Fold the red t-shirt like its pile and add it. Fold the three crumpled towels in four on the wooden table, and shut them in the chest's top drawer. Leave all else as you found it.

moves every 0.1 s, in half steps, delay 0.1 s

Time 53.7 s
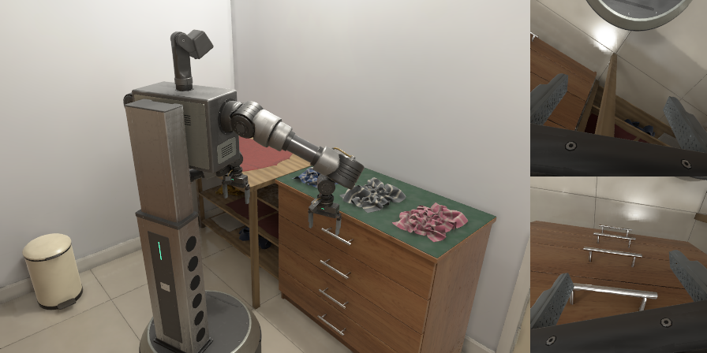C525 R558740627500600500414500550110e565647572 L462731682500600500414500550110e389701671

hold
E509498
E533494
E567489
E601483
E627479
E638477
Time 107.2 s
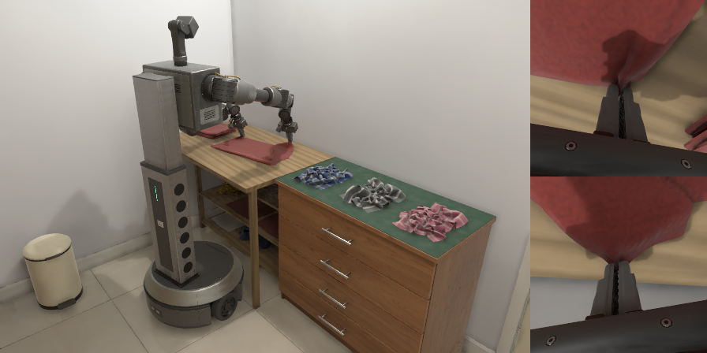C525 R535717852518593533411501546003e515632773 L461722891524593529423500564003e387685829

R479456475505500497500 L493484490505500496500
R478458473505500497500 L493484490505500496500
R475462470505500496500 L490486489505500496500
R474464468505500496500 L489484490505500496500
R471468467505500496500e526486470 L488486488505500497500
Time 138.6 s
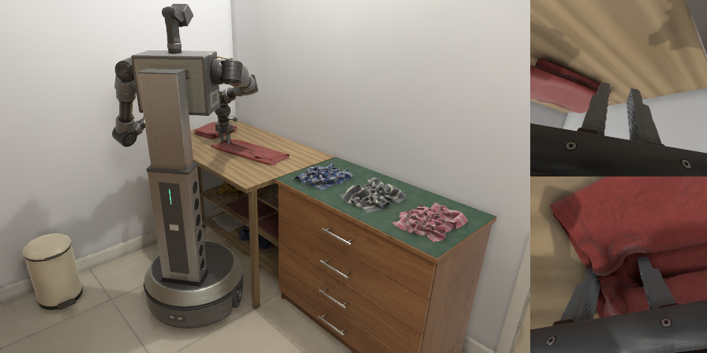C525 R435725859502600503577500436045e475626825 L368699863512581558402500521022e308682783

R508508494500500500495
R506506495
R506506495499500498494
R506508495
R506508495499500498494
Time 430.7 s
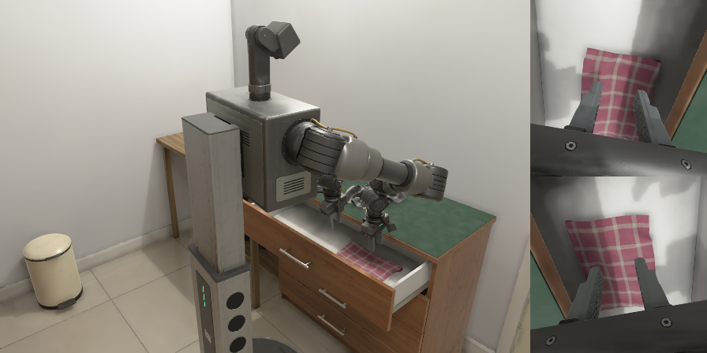C525 R601727580514598513428519434037e615633521 L569727620516598511581481556036e524641660

R494432494494476506500 L495434497495524508500e527412517
R497454498494476501500 L498454499500528507500e524430508
R500468500495478497500e506458518 L502466501505534503500e523440498
R502476501494478494500e503454525 L503474502509536501500e523444493
R503474502495476492500e501458522 L505476503509536501500e523444493
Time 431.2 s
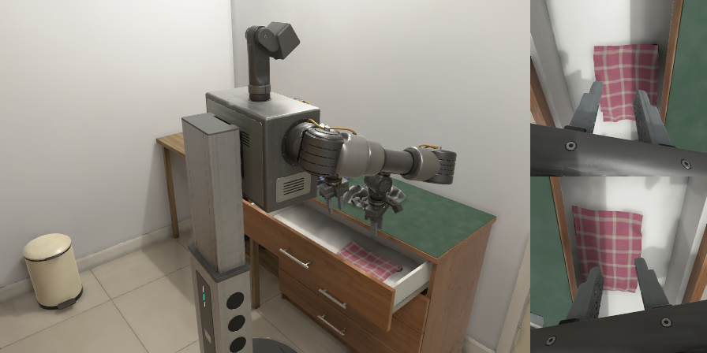C525 R599712578510599510442514420037e619621522 L568712619512599507593486535036e532620663

R503478502495476492500 L507478504509536501500e515460495
R504478500494478494500 L510478506507536500500e509466496
R505480503494478494500 L513480506509536501500e508472498
R506480506495478492500 L515480507509536501500
R508482505497476493500e498468515 L516482508509536501500
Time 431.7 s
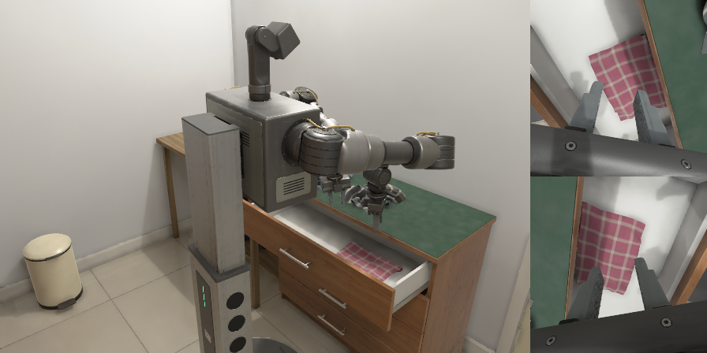C525 R600706579514599508461513409037e619613526 L570706621515598510599485502036e536609662

R508482505497476493500e499456516 L518482509507536500500
R510484506495478492500e496466518 L520484510507536500500
R509486508494478494500e496478514 L521486511509536501500
R511486509496478495500e496482510 L525486513509536501500
R514488508497478493500 L527488514507536500500
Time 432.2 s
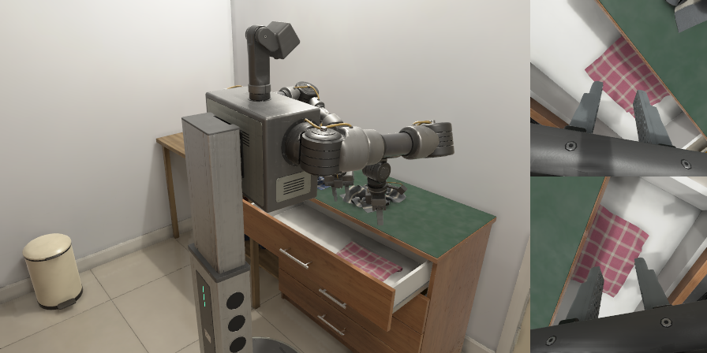C525 R603701581518598508481511402037e619605530 L575702623518598512594486469036e537604661

R515488509495476492500 L528486515507536500500
R514488511495476492500 L530488516510536499500
R515490514495478492500 L533490516510536499500
R517490515497478493500 L534492517507536500500
R518492513496478495500 L536492518507536500500
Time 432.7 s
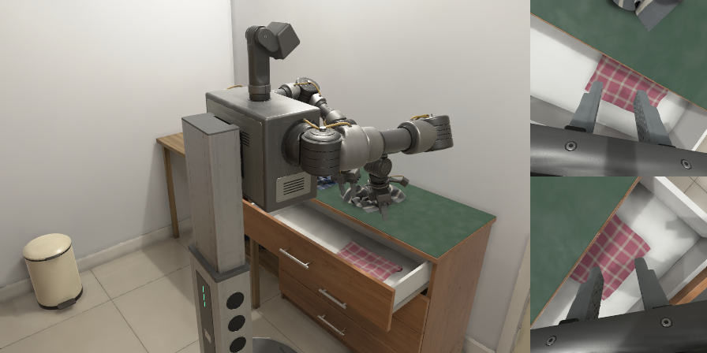C525 R607698583523597508502508400037e618601532 L583699627522597513579490440036e537600661

R519494514496478495500 L539494520509536501500
R521496515495478492500 L541494521509536501500
R524496518495476492500 L543496522507536500500
R525496520495476492500 L545496523508536498500
R524496522497478493500 L545498523508534498500
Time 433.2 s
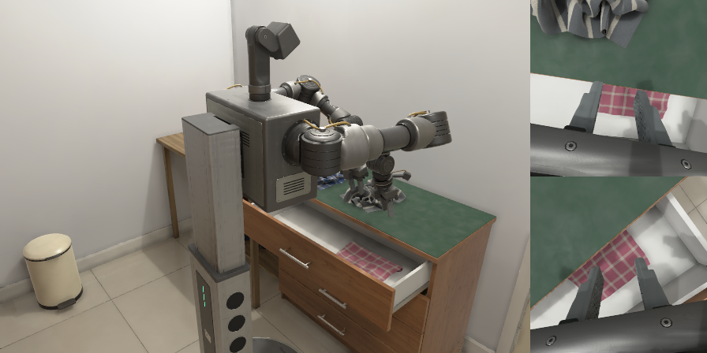C525 R612697587526596509523503403037e617599534 L593697632525596512556495417036e538598660

R518498516499482494500 L536498518507528500500
R514498511498488496500 L525498513504520500500
L515498507
hold
R500500500
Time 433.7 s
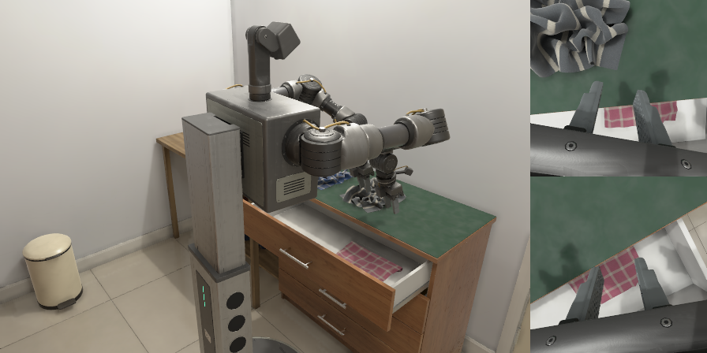C525 R616696591528595511536500407037e616598536 L601697636528595511537500407036e539597659

hold
hold
hold
B502500504
B509500517
R499500502 L499500502 B517501536
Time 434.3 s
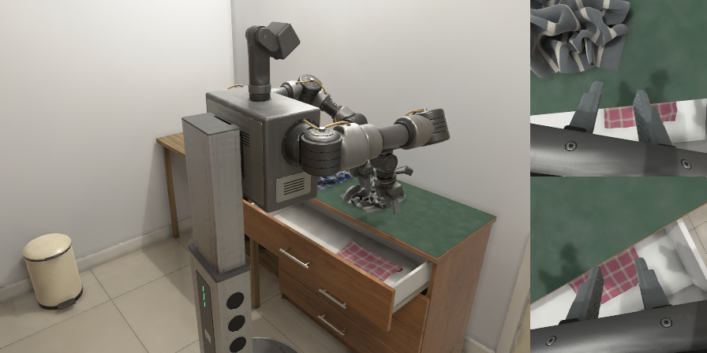C525 R616696592528595511536500407037e616598537 L601697637528595511537500407036e539597659

R500502507500498500500 B525501553
L500506510 B531502562
B533502564
R499500502 L497500503 B531502562
B526501553
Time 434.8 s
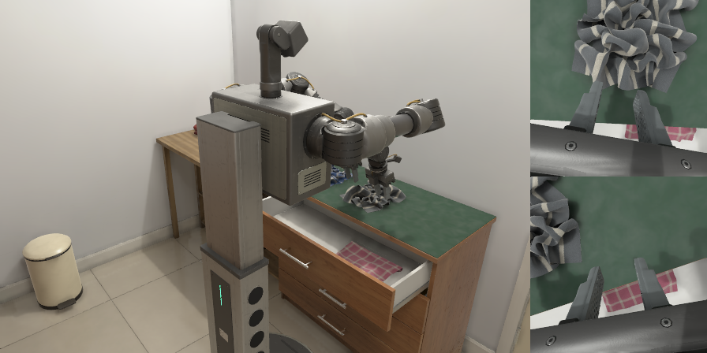C525 R614697624526595516553500415037e624598569 L591697665526595516554500416036e526597675

L497496494 B519501538
R500498494 L500498494 B510500520
hold
R503498492 L505496493
hold
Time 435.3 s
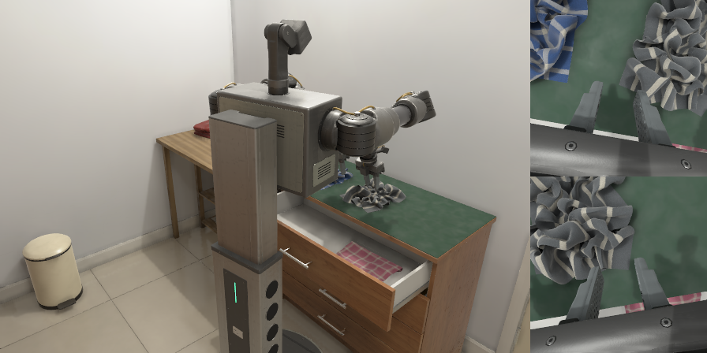C525 R610697643524595519563500422037e626598590 L582697682524595518563499422036e516597684

hold
hold
hold
hold
hold
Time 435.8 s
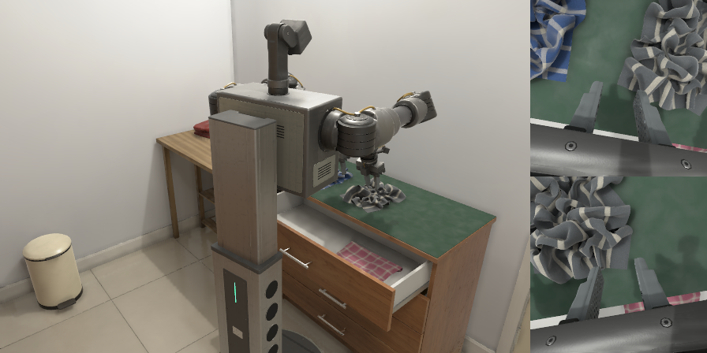C525 R610697643524595519563500422037e627598589 L582697681524595519563499422036e516597684

R501514486500504500500 L497514503500502500500
R502534477500508500500 L495532507500504500500
R504552470500510500500 L495552512500506500500
R505560472500514500500 L499560511502508499500
R506566476500514500500 L501564510502508499500
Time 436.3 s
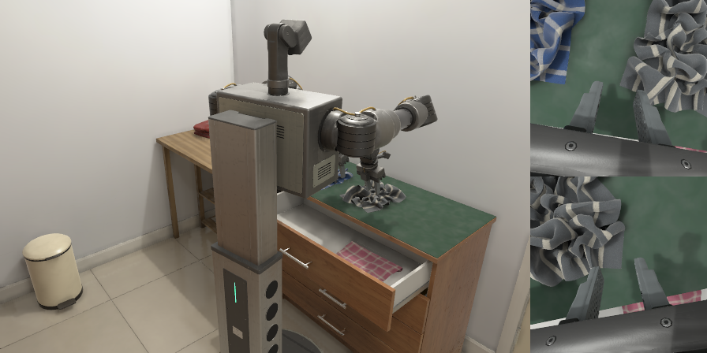C525 R610702639525595518559500419037e627603588 L582703682524595518561500421036e516601684

R504568486500514500500 L504564507502508499500
R500566497500510500500 L507566505
R501564507502506499500 L511564501
R500552513 L514552498500502500500
R500536513 L514536498e507540483
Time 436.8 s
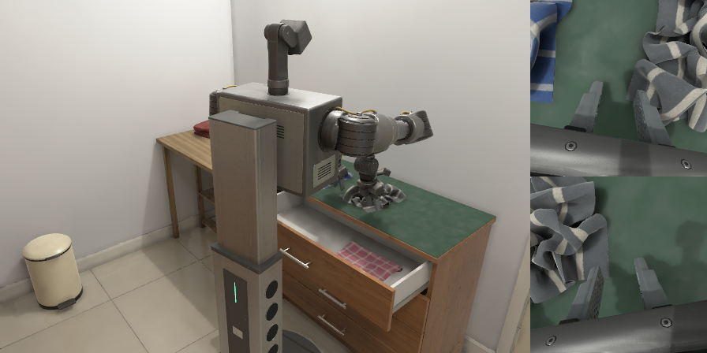C525 R611720636526595516551500414037e625616589 L583720684525595517557500418036e518614681

R501516510 L509518498e501526492
Le499512498
hold
hold
hold
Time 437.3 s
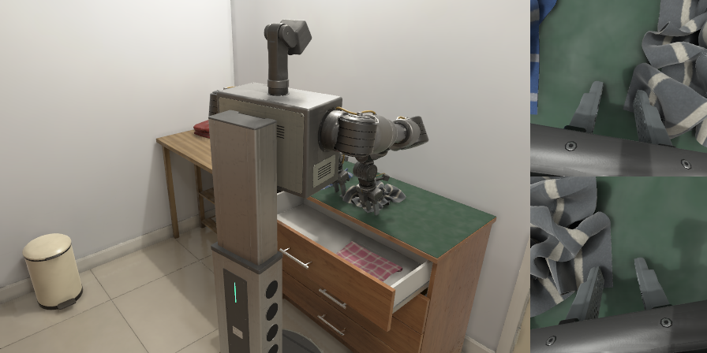C525 R612725638527595516551500414037e623620589 L585725684525595517556500417036e519620679

hold
R500502500
hold
R499502498 L500502500
R500502500 L500504500
R502502496 L496504501
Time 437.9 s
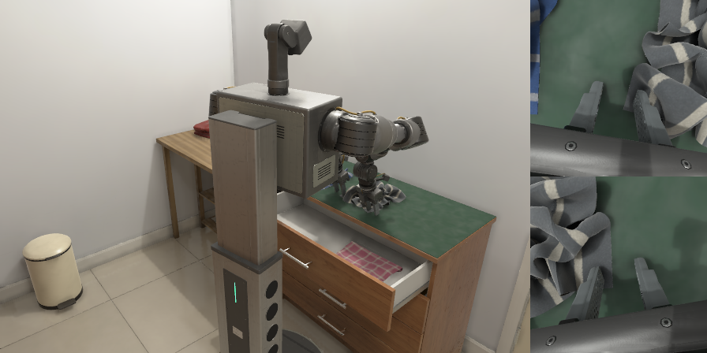C525 R612725638527595516551500414037e623620589 L585725684525595517556500417036e519620679

R506502489 L488502505
R511504482 L482504510
R511502480 L479502513
R513502478 L479502513
R513502478 L479502513
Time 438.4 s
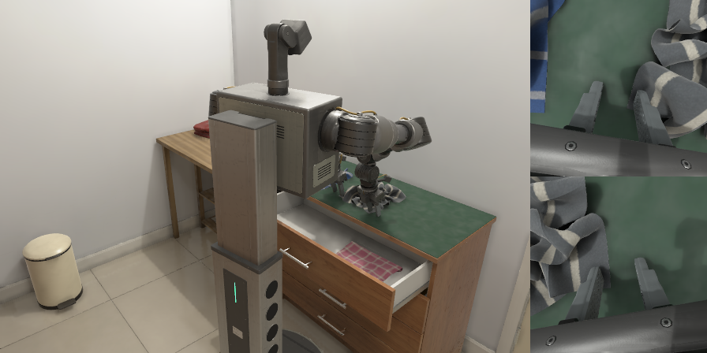C525 R613725635527595516551501414037e625620587 L582725685526595517556500417037e516620681

R513502478 L479502513
R510502478 L481502511
R510502478 L479502513
R511504480 L481502511
R510504484 L484502509
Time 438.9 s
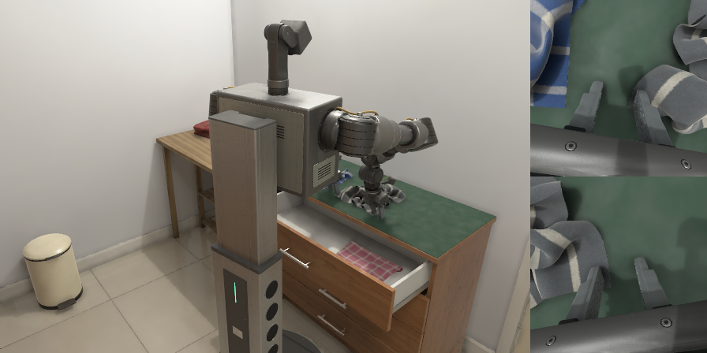C525 R616725630527595517551501414037e629620583 L577725688526595517556500417037e512619684

hold
hold
hold
R502502496497500500500
hold
R500496500 L502496499
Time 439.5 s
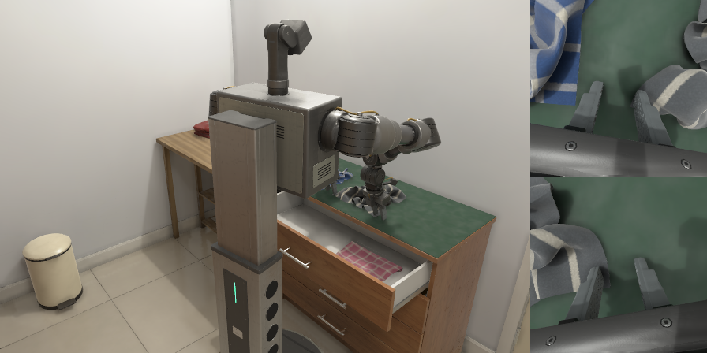C525 R617725628526595516551501414037e630619582 L575725689526595517556500417037e510619685

R498482504 L505482496
R492472509 L508472491
R487470516 L511470485
R483476520 L516476478
R480482525 L522482473
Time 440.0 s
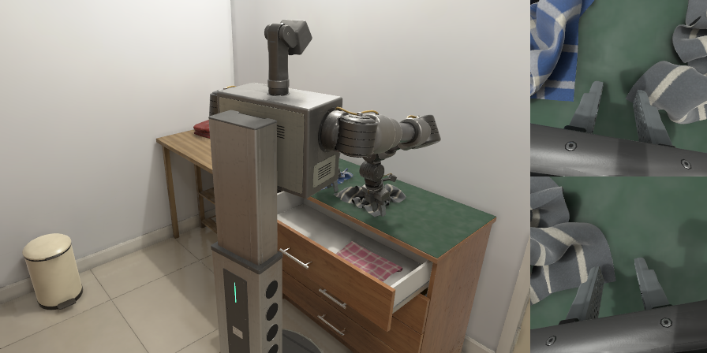C525 R615721630526595516551500414037e630617583 L576721688525595517556500417036e511616685

R483490523 L519488476
R490494513 L511494488
hold
hold
R500500500
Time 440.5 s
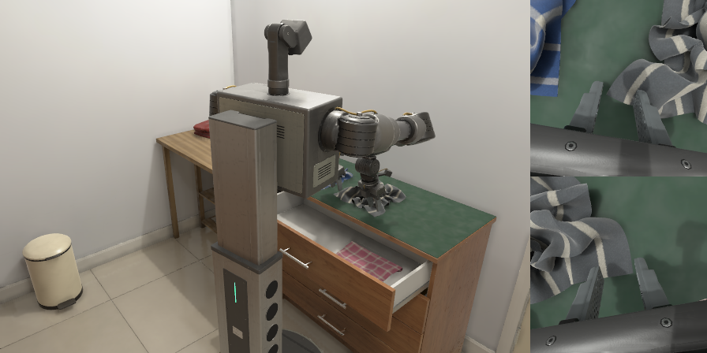C525 R612718634527595515551500414037e627615587 L580718683525595517556500417036e514615684

R500504506 L506502495500506500500
R499508517500498500500 L515508487500516500500
R497514521 L520514483500524500500
R497518518500498500500 L518518484502522499500
R496522511 L514522488502516499500
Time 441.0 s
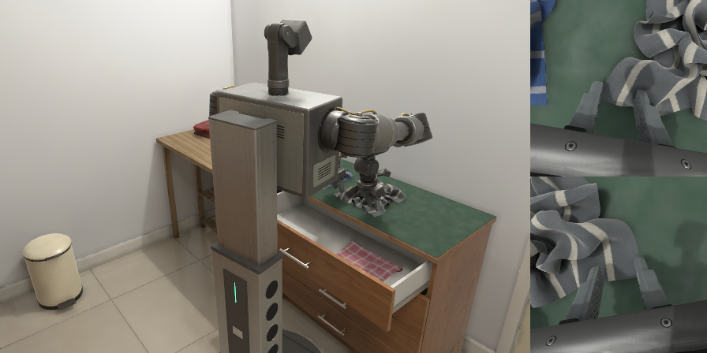C525 R612720637526595516551500414037e625617588 L583720681527595514546500411036e515616682

R495526507 L508526491500508500500
R497524503 L503522495
L500512497
hold
R500498500502500499497
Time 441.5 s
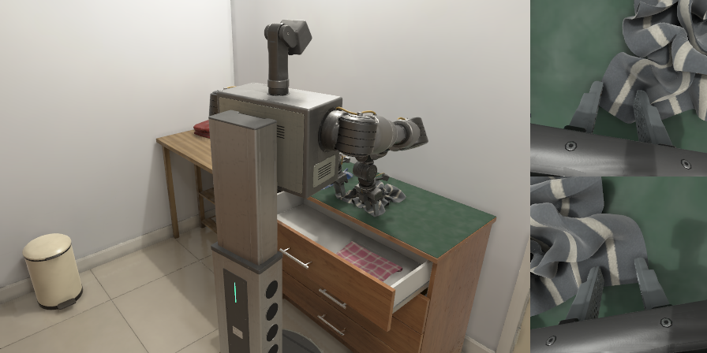C525 R611725639526595516552500414037e623621589 L584725679528595513542500409036e517619680

R500500500500500500496
R500500500500500500500
R500500500500500500503
hold
hold
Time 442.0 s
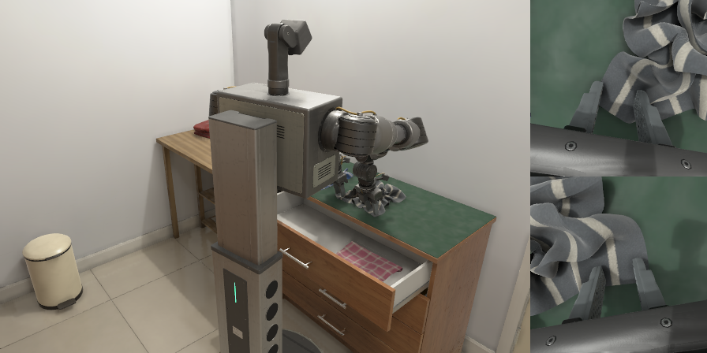C525 R611725639527595516552500414035e623621589 L584725679528595513542500409036e517619680

L500500500
R500502500 L500502500
R500506500 L500506500
R500506500 L500506500
R500508500 L500508500
hold
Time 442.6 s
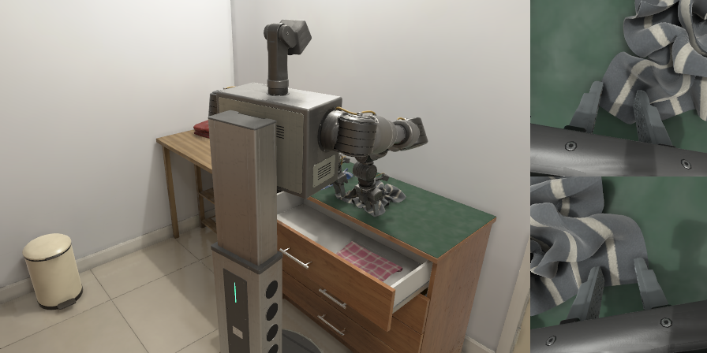C525 R611725639527595516552500414036e623621589 L584725679528595513542500409036e517620680

R500506500
hold
hold
R500506500500500500494 L500506500500500500494
hold
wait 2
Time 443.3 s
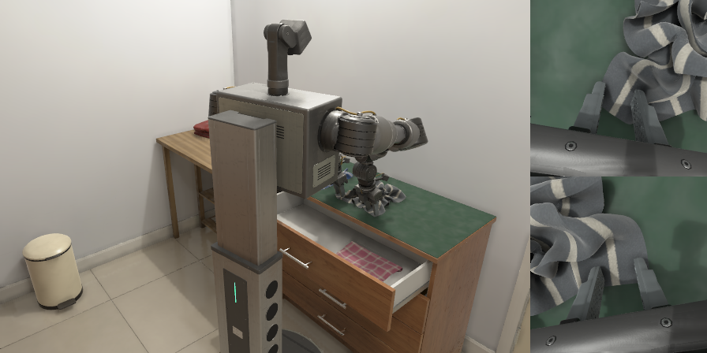C525 R611725639527595516552500414036e623621589 L584725679529595514542501409031e517620680

hold
hold
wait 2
R498506501498500501494 L502506499498500501493
hold
R498506501500500500497 L500508497
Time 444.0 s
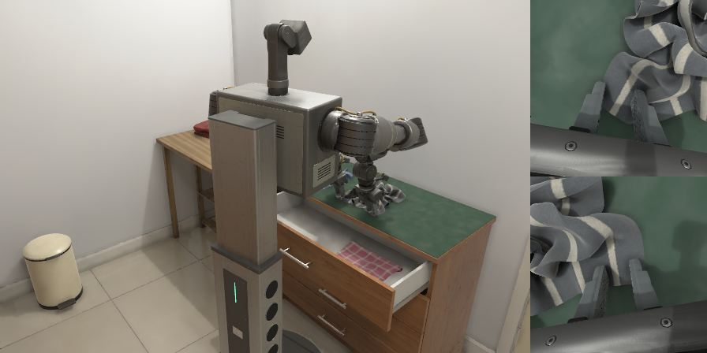C525 R611725639527595516552500414025e622621589 L584725679528595513542500409031e517620680

L500506497
R498508501500498500495 L500506497500500500493
hold
R498506501
L500508497
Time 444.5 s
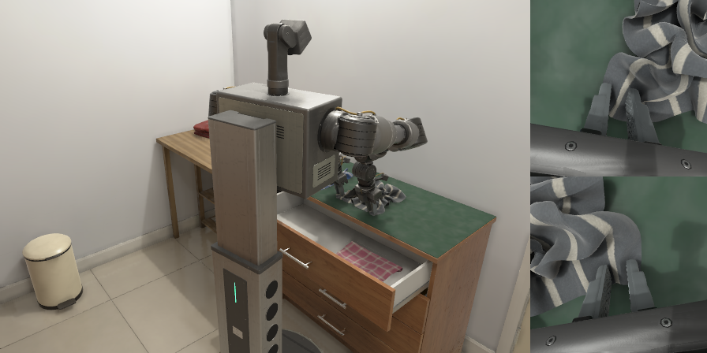C525 R611725639527595516552500415019e622621590 L584725679528595514542501409018e517620680

R498506501500500503493 L500508497498502501493
L502506496
hold
R500506503500500500500
R500506503500500500495 L500508497499500498496
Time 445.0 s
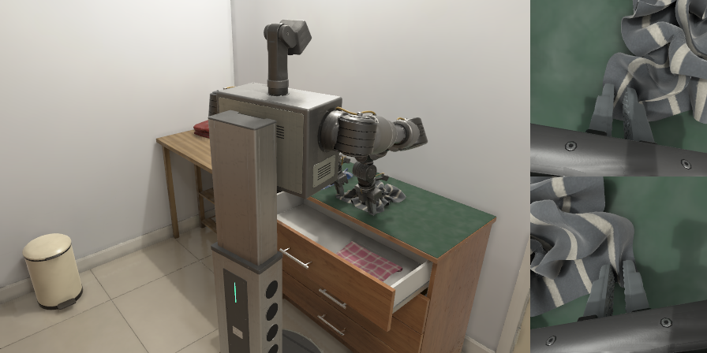C525 R611725639526595516552500415013e622621589 L584725679528595514541501409012e518620680

hold
L500506497498500501500
hold
L500508497498500501495
R498506501
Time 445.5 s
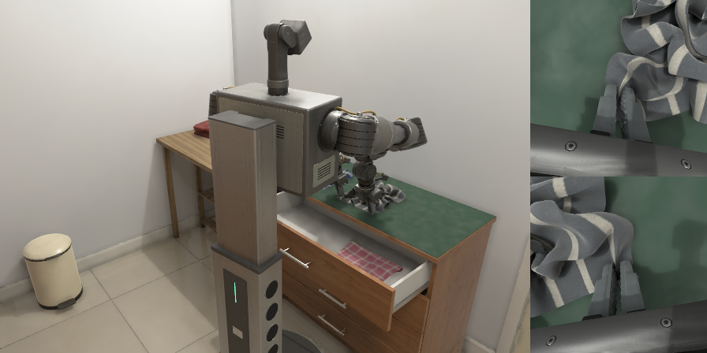C525 R611725639527595516552500415007e622621590 L585725679528595514542501409003e518620680

L500506497
hold
hold
hold
L500508497
hold
L500506497
hold
hold
L500508497
hold
L500506497
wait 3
L500508497
hold
L500506497
hold
hold
L500508497
hold
L500506497
hold
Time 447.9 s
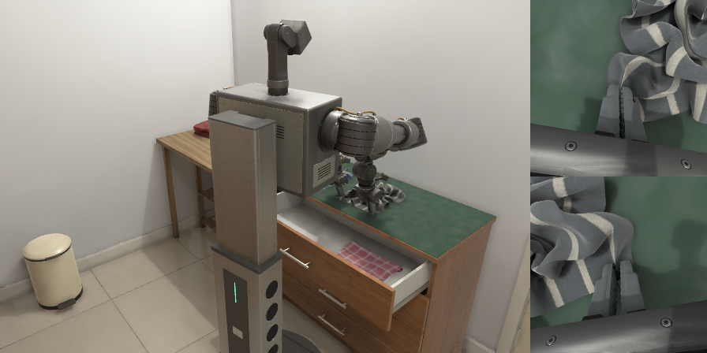C525 R611725639527595516552500415007e622621590 L585725679528595514542501409002e518620680

hold
hold
L500508497
hold
L500506497
hold
hold
L500508497
hold
L500506497
hold
hold
hold
L500508497
hold
L500506497
hold
hold
L500508497
hold
L500506497
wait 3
L500508497
hold
L500506497
hold
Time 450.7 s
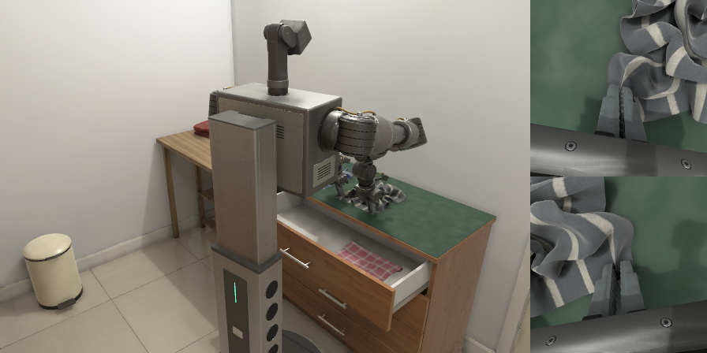C525 R611725639527595516552500415007e622621590 L585725679528595514542501409002e518620680

hold
L500508497
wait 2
R501502502500500500500
hold
R501502502500500500495
hold
R500502500500500500504
R498504501
R498508501
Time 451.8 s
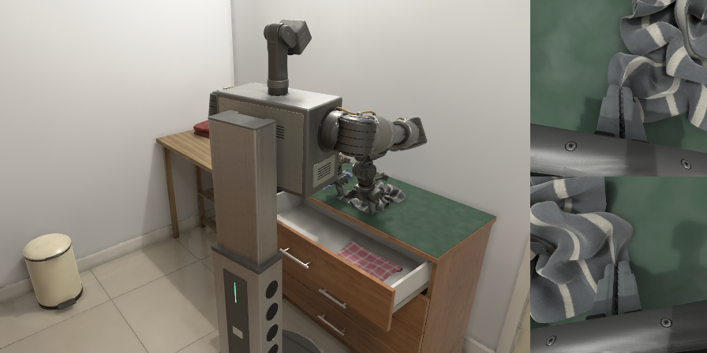C525 R611725639527595516552500414003e622621590 L585725679528595514542501409002e518620680

R497508503
hold
hold
R500508500500500503495
R500508500500500503495
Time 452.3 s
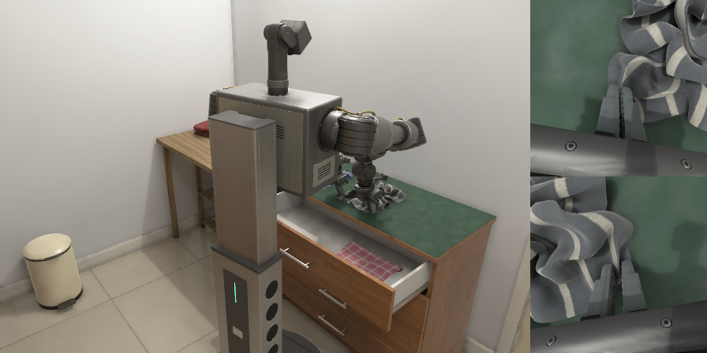C525 R611725639527595516552500414010e622621590 L585725679528595514542501409002e518620680

R500508500498500501495
hold
hold
hold
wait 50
R502486496501496502500 L497486497498496501500
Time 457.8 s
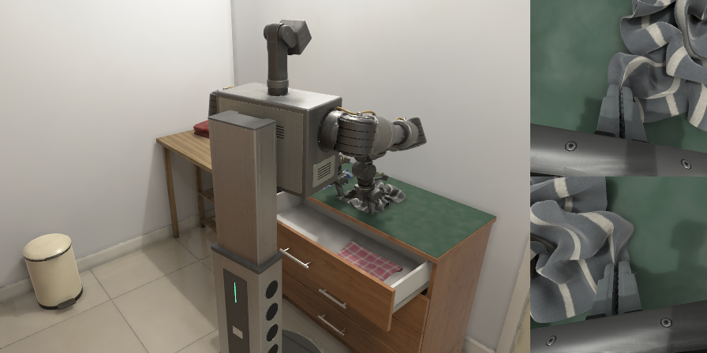C525 R611725639527595516552500414003e622621590 L585725679528595514542501409002e518620680

R503462492501494502500 L496462495498490501500
R508434491500492500500 L495432497500486500500
R507418486500492500500 L490418495500482500500
R507410486500490500500 L489410496500480500500
R510412487500490500500 L492412497498480501500
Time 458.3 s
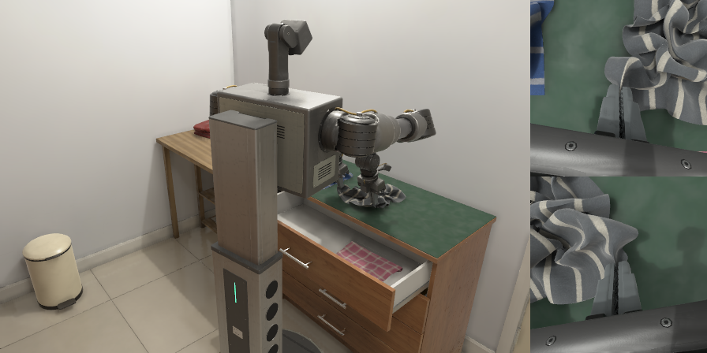C525 R612711637525595518557500418003e627613587 L583711678527595516552500414002e516612683

R512412490498490501500e526428481 L493412498498482501500
R515412493498492501500e520426483 L493412498498484501500
R515412493500492500500 L493412498500488500500
R515412495500492500500 L495410497500492500500e496430501
R517412496500492500500 L495412497500492500500e496432498
